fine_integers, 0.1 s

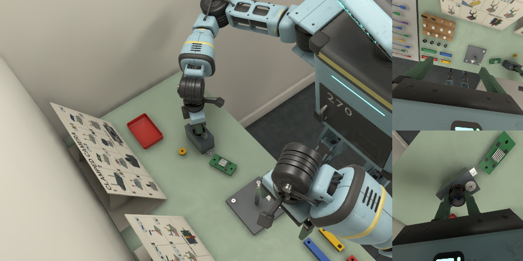R 399 -374 108, 0 0 -100, 40 91 0, 33. L 485 116 405, 0 0 -100, 0 -100 0, 110. Base. Camera 761 294 1208, -26 -50 -83, -81 58 -9
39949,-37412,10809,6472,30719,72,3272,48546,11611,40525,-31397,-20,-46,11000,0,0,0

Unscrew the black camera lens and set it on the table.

39857,-37384,10809,-868,31394,78,2066,48525,11614,40528,-31397,-22,-49,11000,-15,0,-1
